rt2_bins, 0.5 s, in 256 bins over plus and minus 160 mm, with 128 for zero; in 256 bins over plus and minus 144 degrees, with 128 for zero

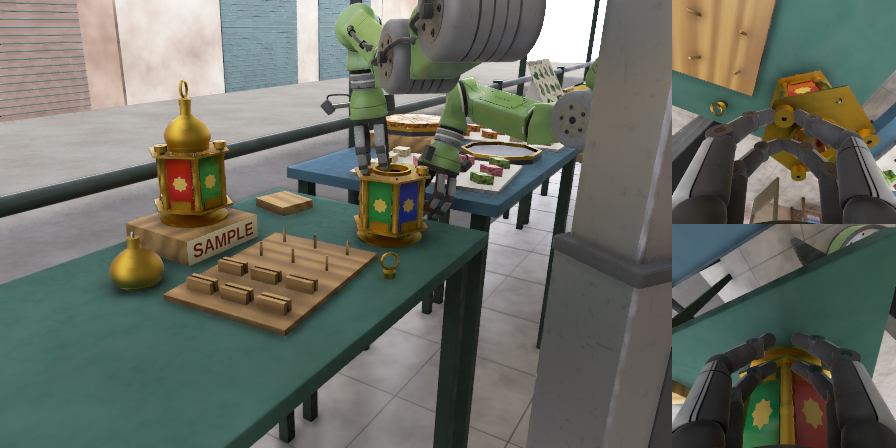R 491 -45 41, -7 37 -93, -98 -18 0, 16, tips 19 -16 146, 18 16 147, -18 17 146, -18 -16 146. L 451 97 163, -7 -11 -99, 84 -54 -1, 17, tips 18 16 146, 18 -16 146, -18 -6 143, -18 5 143. Base. Camera -495 582 422, 87 -37 -34, -39 -92 0

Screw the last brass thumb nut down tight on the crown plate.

0 128 128 128 128 128 128 222 128 128 128 128 128 128 128 128 128 128 128 128 123 139 128 128 128 79 251 128 130 129 128 125 130 128 125 129 128 131 129 128 128 128
